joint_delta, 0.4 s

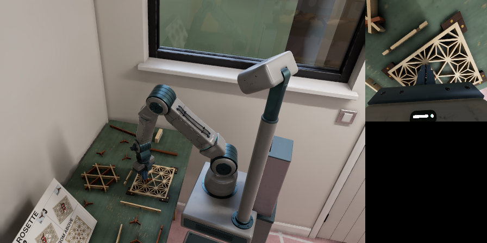R joints -12 42 -17 125 36 19 -13, 454 -14 878, -2 0 -100, -36 -93 1, 2. Torso joints 614. Base. Camera -64 968 2064, 25 -76 -59, -94 -35 5

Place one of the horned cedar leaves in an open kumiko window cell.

R508503511504503479490498 B500500500
